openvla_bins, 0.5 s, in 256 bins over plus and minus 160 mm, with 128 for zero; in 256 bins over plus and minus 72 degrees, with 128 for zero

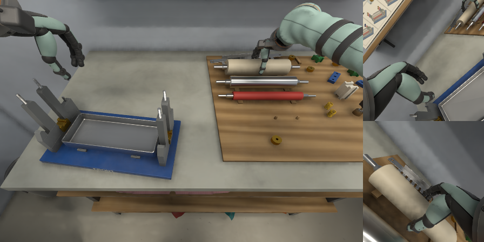R 276 -204 604, 0 62 79, 0 -79 62, 70, tips 12 -2 104, 18 80 105, 3 80 105. L -217 -105 329, 0 62 78, -11 78 -62, 30, tips 12 -18 104, 18 -61 105, 4 -61 105. Base. Head 0 34. Camera 395, 0 -62 -79

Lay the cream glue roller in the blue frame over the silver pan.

128 132 132 128 128 128 217 128 130 128 128 126 128 128 127 128 128 128 128 128 128 128 97 128 128 128 128 128 128 128 128 128 128 128 128 128 128
